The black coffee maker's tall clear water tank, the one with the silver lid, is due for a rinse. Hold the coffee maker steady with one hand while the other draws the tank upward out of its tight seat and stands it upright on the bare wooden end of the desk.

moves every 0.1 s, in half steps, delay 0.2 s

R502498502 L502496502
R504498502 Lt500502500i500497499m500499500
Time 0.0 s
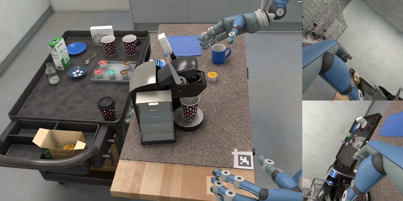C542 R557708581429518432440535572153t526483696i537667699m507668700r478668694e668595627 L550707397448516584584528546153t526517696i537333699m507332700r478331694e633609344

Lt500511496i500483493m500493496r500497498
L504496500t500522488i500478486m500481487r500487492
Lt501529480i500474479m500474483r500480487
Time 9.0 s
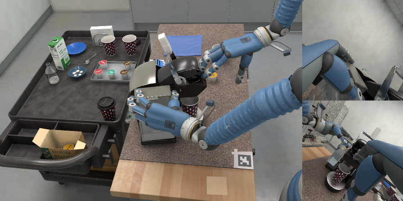C542 R558729536456590495412456481153t526483696i537666699m507668699r478668694e648581549 L483717502479517596596522517135t525509699i537361701m504335699r477339693e594639411

hold
Ri501499500 L504490500500500502500
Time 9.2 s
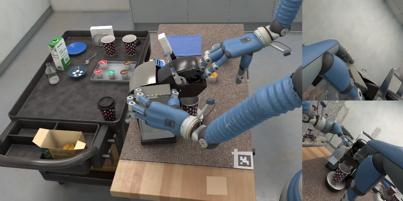C542 R558729536456590495412456481153t526482696i537667698m507669699r478668694e649581549 L483715501479517596596522517135t525509699i537361701m504335699r477339693e594637411

hold
Rm501491502 Lt501478504m505524500
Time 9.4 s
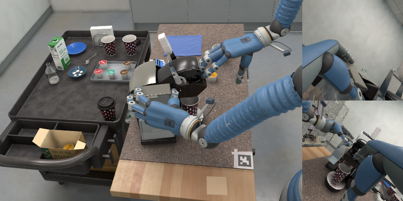C542 R558729536456590495412456481153t526482696i537667698m507669699r478668694e649581549 L483715501479517596596522517134t525508699i537361701m504335699r477339693e594637411

hold
Ri500501499 L502492496
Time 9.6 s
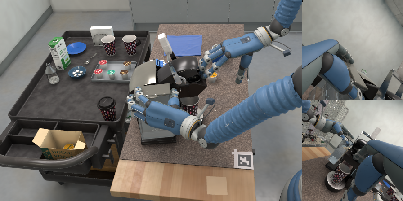C542 R558729536456590495412456481153t526482696i537666699m507669699r478668694e649581549 L483715501479517596596522517134t525508699i537361701m504335699r477339693e594637411

Ri500502499 L503492488498502502500
Ri500503498 L502492476
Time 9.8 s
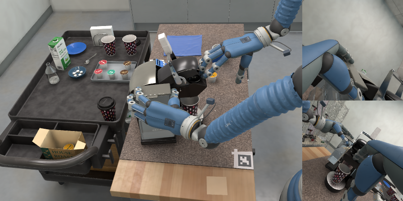C542 R558729536456590495412456481153t526482696i537666699m507668699r478668694e649581549 L483715501479517596596522517135t525509699i537361701m504335699r477339693e594637411

Ri500504498 L501490460498504502500
Ri500505498 L501490444500506500500
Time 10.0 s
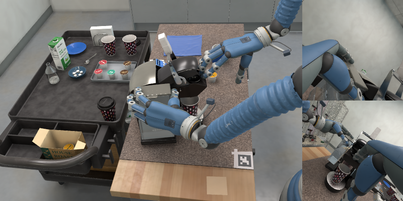C542 R557729536456590495412456481153t526482696i537666699m507668700r478668694e649581549 L483715500479517596596522517135t525509699i537361701m504335699r477339693e594637410

Ri500506497 L502492430500508500500
L503496418498510500500
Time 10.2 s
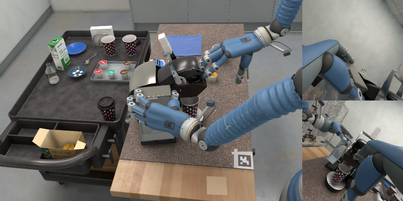C542 R558729536456590495412456481153t526482696i537666699m507668700r478668694e649581549 L483715498480517596596523516135t525509699i537361701m504335699r477339693e595637409

Ri501506497m500491501 L502500406498510502500
Ri501507497 L502504400498510502500
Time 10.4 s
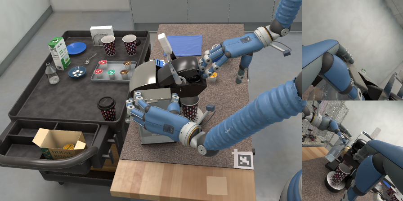C542 R558729536456590495412456481153t526482696i537667698m507668700r478668694e649581549 L483714492482517597597522514135t525509699i537361701m504335699r477339693e595637405

L500510398500510502500
Ri501508497 L502514400500510502500
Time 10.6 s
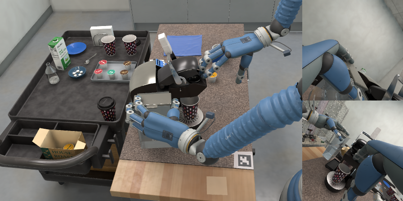C542 R558729536456590495412456481153t526482696i537667698m507669699r478668694e649581549 L483715485485517597597522511135t525509699i537361701m504335699r477339693e595638402

Ri501508496m501490502 L500520402500508502500
L501524410500508502500t500478504i498502500m506525500r502510502
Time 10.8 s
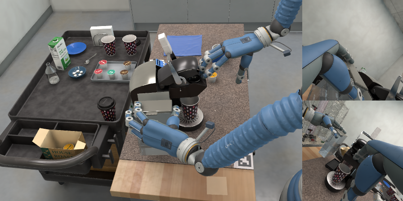C542 R558729536456590495412456481153t526482696i537668698m507669699r478668694e648581549 L483716476488517598597523508135t525509699i537361701m504335699r477339693e595640397

Ri500502499m501489502 L498528420500506502500
Ri499499500 L501530434498506500500
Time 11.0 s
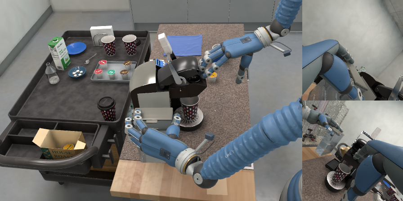C542 R558729536456590495412456481153t526482696i538671697m507669699r478668694e648581549 L483718468492517598597523504135t525509699i537361701m504335699r477339693e595644394

Ri499499500 L500528448500504500500
Ri500499500 L501524462500504500500t502478504m505523500r502509502
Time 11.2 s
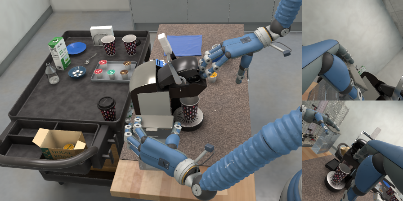C542 R558729536456590495412456481153t526482696i538670697m507669699r478668694e648581548 L483721460494517598597523502135t524509698i537362701m505335699r477339693e595648392

Rm500489503 L500520474500502502500
L501516484m505524500
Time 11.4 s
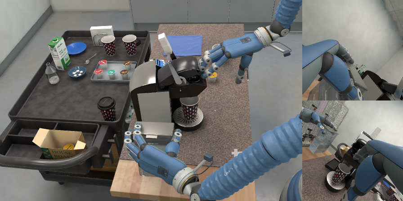C542 R557729536456590495412456481153t526482696i537667698m507668699r478668694e648581548 L483725455497517598597522499135t524509698i537362701m505335699r477339694e595653390

Ri500501500 L503512492m505526500
L502508494
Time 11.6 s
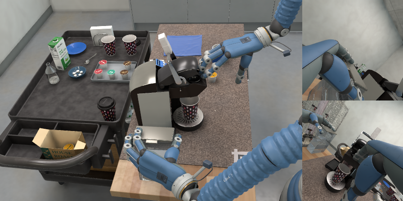C542 R557729536456590495412456481153t526482696i537667699m507668699r478668694e649581549 L483727452498517599597522498134t524509699i537362701m505335699r477339694e595657390

Rm501490502 L501506492
Rm501490502 L499504488t502479504m506525500r501508501
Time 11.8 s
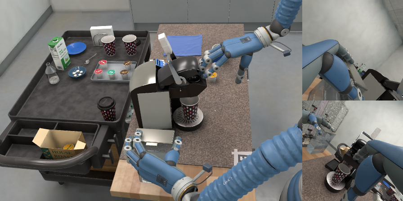C542 R557728536456590495412456481153t526482696i537666699m507667700r478668694e649581549 L483729451498517599597523498134t524509698i537362701m505335699r477339694e595660390

L499504482
L501502482
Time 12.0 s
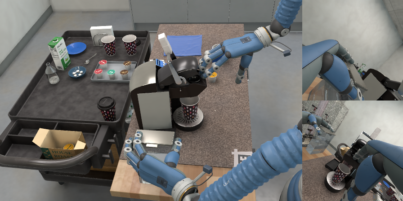C542 R558729536456590495412456481153t526483696i537668698m507668700r478668694e648581549 L483730451498517599597523498134t525509698i537362701m505335699r477339694e595661390

Rm500490501 L501504484
Ri499500500 L503502490
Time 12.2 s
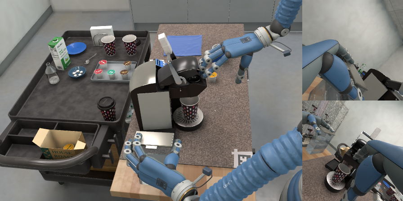C542 R558729536456590495412456481153t526482696i537668698m507668700r478668694e648581549 L482731449498516599597523498135t525509699i537362701m505335699r477339694e595663390

hold
L504500498
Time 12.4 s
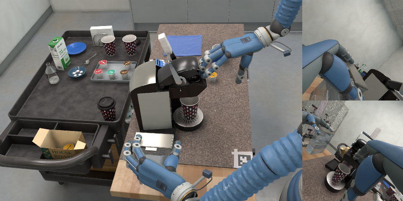C542 R558729536456590495412456481153t526482696i537668698m507668700r478668694e648581549 L482732448498516599597523498135t526509699i537361701m505335699r477340694e596664389

Ri500499500
Rm501489502
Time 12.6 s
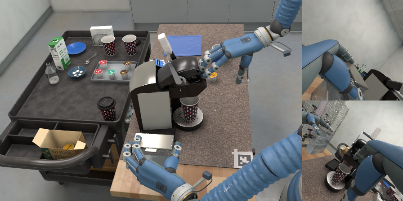C542 R558729536456590495412456481153t526482696i537668698m507669699r478668694e648581549 L482732447498516599597523498135t526509699i538361701m505335699r477340694e596665389

Ri500498500 Lt499480504i496503500
L504492502500500500500
